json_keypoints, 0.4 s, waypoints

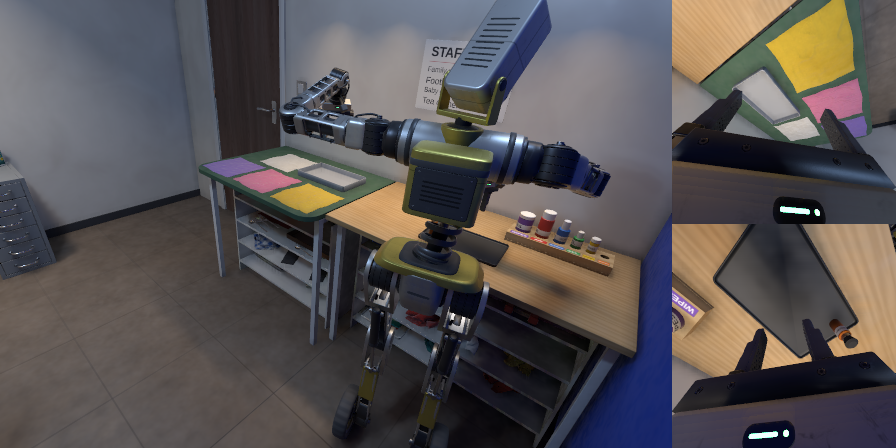R 386 -90 945, 0 0 -100, -74 67 0, 51. L 409 520 1143, 27 15 -95, -50 87 0, 110. Base. Camera -879 -68 1451, 81 35 -47, 42 -90 6
{"right": {"points": [386.3, -90.1, 1065.3, 412.2, -114.1, 945.3, 359.8, -66.7, 945.3]}, "left": {"points": [376.6, 501.2, 1257.3, 376.5, 576.1, 1143.2, 440.9, 463.1, 1143.1]}, "base": [0.0, 0.0, 0.000]}

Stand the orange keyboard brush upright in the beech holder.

{"right": {"points": [357.2, 26.3, 1045.4, 382.9, 2.9, 925.2, 330.6, 50.2, 925.5]}, "left": {"points": [376.4, 501.3, 1257.2, 376.4, 576.1, 1143.1, 440.8, 463.1, 1143.1]}, "base": [-0.2, 0.0, 0.000]}
